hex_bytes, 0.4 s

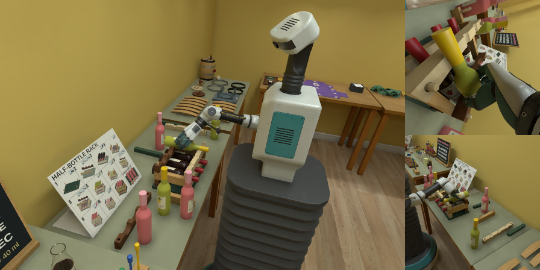R -53 751 1238, -60 78 18, -28 1 -96, 51, tips 15 14 124, 22 78 125, 5 80 126, -13 77 122, -28 87 110. Base. Camera 902, 4 48 87, 100 -7 0

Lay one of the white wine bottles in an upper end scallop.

80D7FE81A8008008007FF8126338728118EA82A80489E8227FF83980C800800800800800800
